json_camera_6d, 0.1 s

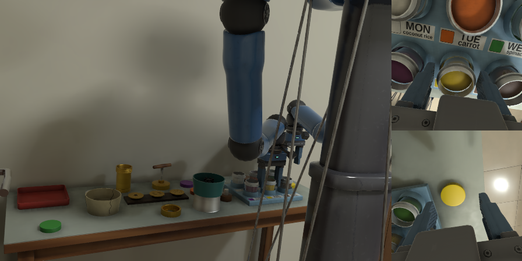R 394 130 1539, -8 98 19, 90 -1 44, 66. L 273 196 1371, -8 98 19, 90 -1 44, 66. Base. Camera 488, 8 -98 -19
{"right": {"position": [0.394, 0.130, 1.539], "rotation": [-0.435, -0.206, 0.876, 0.897, -0.012, 0.443], "gripper": 0.066}, "left": {"position": [0.273, 0.196, 1.371], "rotation": [-0.428, -0.209, 0.879, 0.900, -0.009, 0.436], "gripper": 0.066}, "base": [0.000, 0.000, 0.000]}

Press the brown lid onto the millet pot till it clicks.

{"right": {"position": [0.386, 0.130, 1.538], "rotation": [-0.435, -0.206, 0.876, 0.897, -0.012, 0.443], "gripper": 0.066}, "left": {"position": [0.274, 0.184, 1.368], "rotation": [-0.428, -0.209, 0.879, 0.900, -0.008, 0.436], "gripper": 0.066}, "base": [0.000, 0.000, 0.000]}
